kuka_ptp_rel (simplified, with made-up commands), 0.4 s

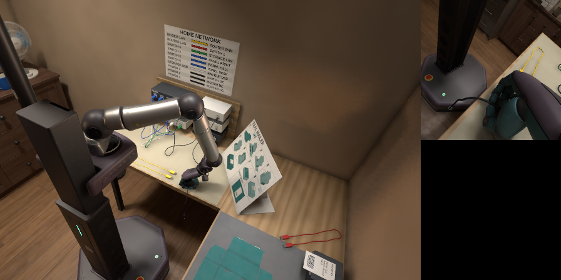R joints 57 76 8 83 -3 59 -157, 273 -276 -5, -13 -5 -99, -33 94 0, 0, tips 17 37 106, 19 55 108, 6 43 74, -10 40 66, -21 40 59. Torso joints 782. Base. Camera -411 -650 997, 71 29 -64, 45 -89 9

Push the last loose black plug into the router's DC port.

SET_thumb({thumb_x 0.0, thumb_y -4.3, thumb_z 0.1})
SET_index({index_x 1.5, index_y -4.1, index_z -0.9})
